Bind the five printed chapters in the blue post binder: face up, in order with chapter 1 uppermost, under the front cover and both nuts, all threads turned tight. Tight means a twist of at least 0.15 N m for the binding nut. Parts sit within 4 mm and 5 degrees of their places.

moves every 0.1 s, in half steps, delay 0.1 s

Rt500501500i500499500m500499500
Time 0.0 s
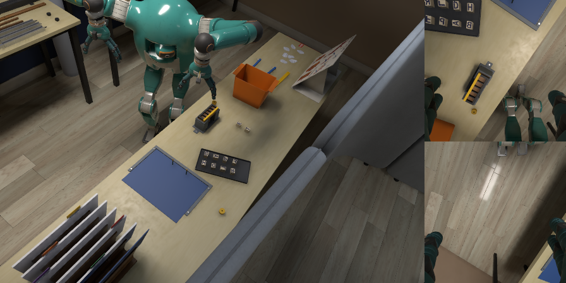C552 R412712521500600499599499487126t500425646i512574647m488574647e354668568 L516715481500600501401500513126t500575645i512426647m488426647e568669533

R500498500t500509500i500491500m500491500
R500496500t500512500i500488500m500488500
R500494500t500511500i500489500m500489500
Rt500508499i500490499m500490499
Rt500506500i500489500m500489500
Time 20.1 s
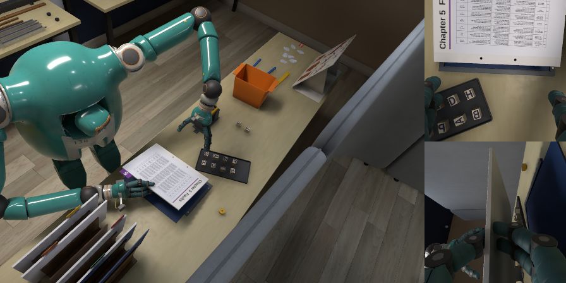C552 R479763393597491522509600502000t500488645i512504645m488507645e355749353 L516745443479593470419500558126t500575645i512426647m488426647e511658525

R500508500499502502500t500533477i500486494
R500506500497500501500
R500506500
hold
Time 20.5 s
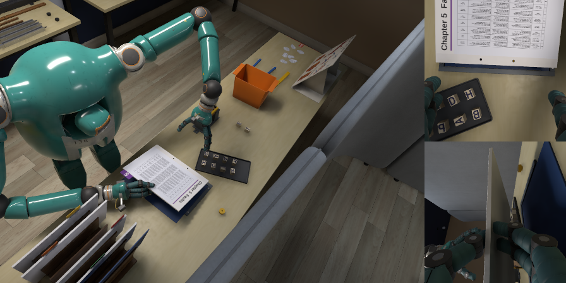C552 R480765393597493521508600500000t500488645i512504645m488507645e355750354 L516745443479593470419500558126t500575645i512426647m488426647e511658525

R500500500500500500500
hold
hold
hold
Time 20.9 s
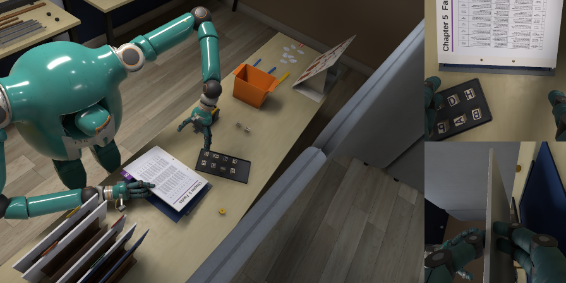C552 R480766393597493521507600499000t500488645i512504645m488507645e355750354 L516745443479593470419500558126t500575645i512426647m488426647e511658525

hold
R499500502
hold
hold
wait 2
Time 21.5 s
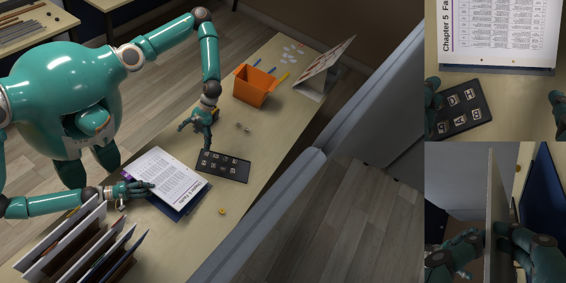C552 R479766393597493521507600499000t500489645i512504645m488507646e355750354 L516745443479593470419500558126t500575645i512426647m488426647e511658525

R502500501499502508500t500526484i500490496m500483492
R503492512499498513500t500510496i500496499m500494498e463548580
R502490516500498515500t500499500i500501500m500501500e459570644
R500510504499502523500t500498500i500502500m500502500e474566674
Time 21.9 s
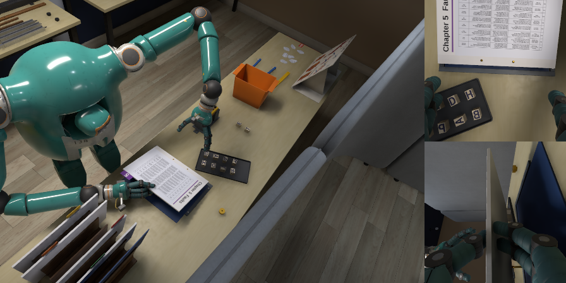C552 R480766394598498522502600498001t500488645i512504645m488507646e351755362 L516745442479593470419500558126t500575645i512426647m488426647e511658525

R499532497495506531500t500497500i500503500m500503500e498544654
R499538497494506534500t500497500i500503500m500503500e517524612
R502534496496506535500t500498500e527512579
R503530497496506533500t500501499i500501499
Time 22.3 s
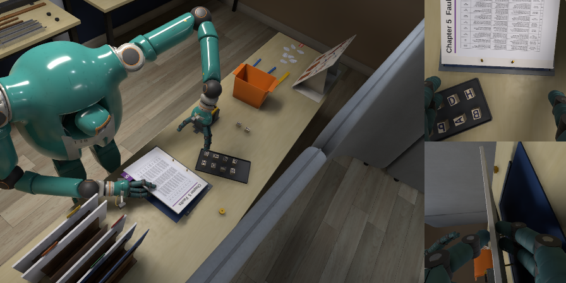C552 R480770394596518519482598495008t500485645i512509646m488512646e349765393 L516745443479593470419500558126t500575645i512426647m488426647e511658525

R504530500495504533500i500499499m500498499
R492524499495504526500t500498500i500506499m500503499
R475510493498502514500i500507500m500504499
R459506489499500508500i500507501m500506500
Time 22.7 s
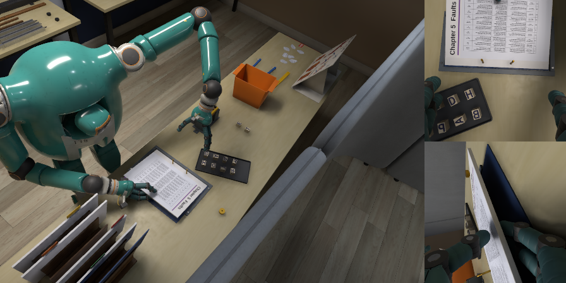C552 R480777393590540515461592493010t500485645i512511645m488512646e355766402 L516745443479593470419500558126t500575645i512426647m488426647e511658525

R451508487499500506500i500506502m500507501
R452506490499500506500i500503501
R458508492499500506500m500509502
R469496495500500504500i500503501
